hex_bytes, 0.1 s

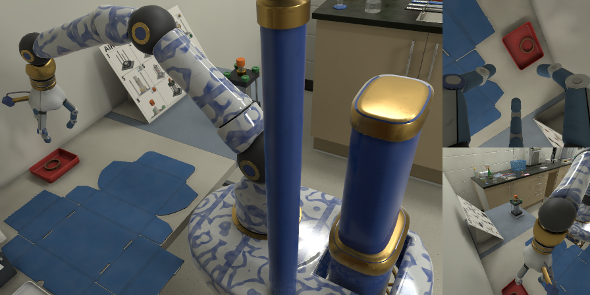R -530 584 897, -24 96 12, 5 -11 99, 70, tips 0 -43 147, 37 22 146, -38 21 146. Base. Camera 1580, -6 61 79, 100 10 0

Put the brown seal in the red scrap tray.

7F77FF7E3800800800818800800800800800800800800800800800800
